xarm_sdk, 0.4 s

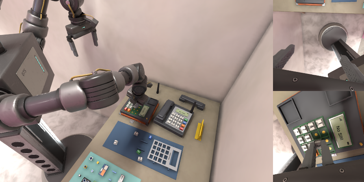R 587 -65 75, -8 19 -98, 68 -71 -19, 13. L 376 71 394, 0 0 -100, -76 -65 0, 110. Base. Camera 495 -614 754, 12 69 -71, 98 -19 -1
right.set_servo_cartesian([587.2, -65.0, 74.6, -168.9, -4.2, 42.9])
right.set_gripper_position(103)
left.set_servo_cartesian([375.7, 71.2, 394.2, -179.9, 0.2, -49.3])
left.set_gripper_position(850)
base.move(0.0, 0.0, 0.0)

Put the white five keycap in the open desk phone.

right.set_servo_cartesian([594.4, -46.9, 65.6, -168.0, -4.8, 51.7])
right.set_gripper_position(87)
left.set_servo_cartesian([375.5, 70.3, 394.4, -179.9, 0.1, -49.3])
